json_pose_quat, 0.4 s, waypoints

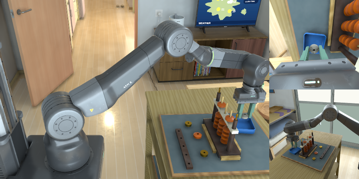R 752 222 878, 0 0 -100, -100 -8 0, 33. Base. Camera 285 -685 1534, 1 86 -51, 100 -1 0
{"arm": {"position": [0.752, 0.222, 0.878], "rotation": [0.002, 0.735, -0.678, 0.001], "gripper": 0.033}, "base": [0.000, 0.000, 0.000]}

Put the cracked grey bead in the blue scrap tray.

{"arm": {"position": [0.752, 0.221, 0.867], "rotation": [0.001, 0.735, -0.678, 0.001], "gripper": 0.030}}
